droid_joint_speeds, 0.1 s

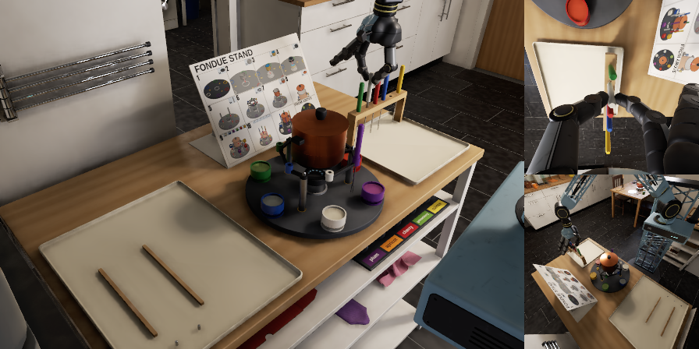R joints 50 45 16 86 -12 48 -25, 658 -489 216, 6 -1 -100, 99 -11 6, 7, tips 0 -16 175, 30 119 162, 0 14 177, -30 121 161. Torso joints 643. Camera 71 637 727, 55 -61 -57, -74 -67 0

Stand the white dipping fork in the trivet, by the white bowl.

[0.06, -0.19, 0.11, -0.13, 0.01, 0.34, 0.00, 1.00, 0.000, -0.008, 0.010, 0.000, -0.025, 0.019, 0.000, 0.017, 0.019, 0.000, -0.020, 0.016, 0.004]
